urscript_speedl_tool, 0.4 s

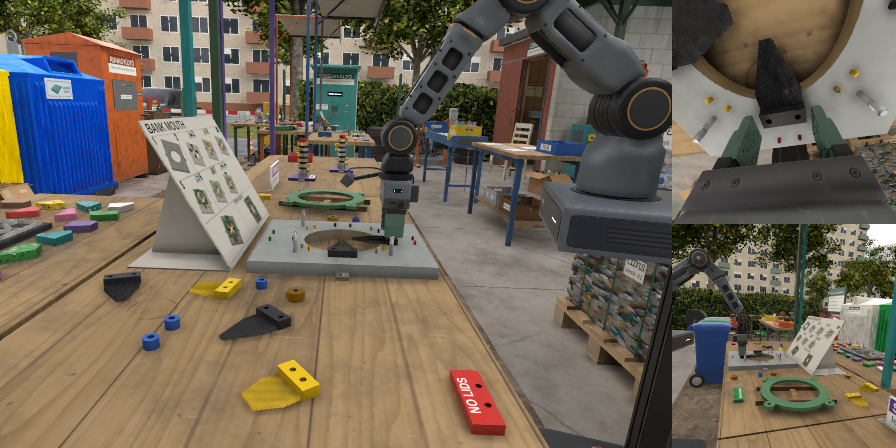R 127 244 901, 0 100 1, 2 -1 100, 63. Base. Camera 302, 1 26 97, 100 -3 0

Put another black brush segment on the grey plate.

speedl(in_tool([-0.055, 0.105, -0.072, 0.01, -0.01, 0.15]), a=5)
rq_move(64)
set_base([0.000, 0.000, 0.000])
